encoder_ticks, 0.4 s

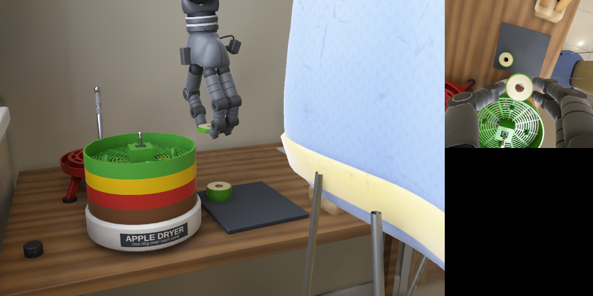R joints 108 13 -116 116 -68 7 4, 610 23 205, 1 -8 -100, -99 -11 0, 50, tips 0 -37 176, 15 35 178, -15 35 178. Torso joints 768. Base. Camera -141 389 400, 85 -44 -28, -46 -89 0
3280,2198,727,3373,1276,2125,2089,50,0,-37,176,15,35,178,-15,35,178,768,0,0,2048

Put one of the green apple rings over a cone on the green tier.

3294,2119,781,3307,1270,2185,2117,35,0,-33,176,15,32,178,-15,32,177,769,0,0,2048
